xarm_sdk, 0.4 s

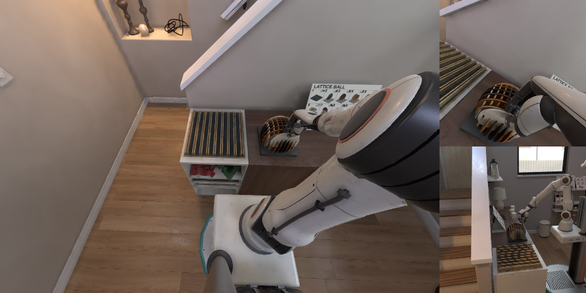R 502 -197 201, 6 7 -100, 100 -5 6, 0, tips 21 55 176, 34 75 178, 9 77 178, -15 61 79, -31 59 72. Base. Camera 11 158 811, 54 2 -84, 3 -100 0
arm.set_servo_cartesian([501.6, -197.0, 201.0, 176.6, -4.4, 87.3])
arm.set_gripper_position(0)
arm.move_thumb(21.2, 54.8, 175.9)
arm.move_index(34.0, 75.4, 178.2)
arm.move_middle(9.2, 76.9, 177.7)
arm.move_ring(-14.7, 60.8, 79.3)
arm.move_little(-31.0, 59.3, 72.3)
base.move(0.0, 0.0, 0.0)

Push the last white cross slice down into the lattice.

arm.set_servo_cartesian([501.4, -196.5, 190.1, 176.4, -4.4, 87.3])
arm.move_thumb(22.3, 67.6, 171.9)
arm.move_index(32.0, 67.6, 175.5)
arm.move_middle(8.3, 70.8, 174.6)
arm.move_ring(-14.7, 61.0, 78.9)
arm.move_little(-30.3, 59.2, 72.3)
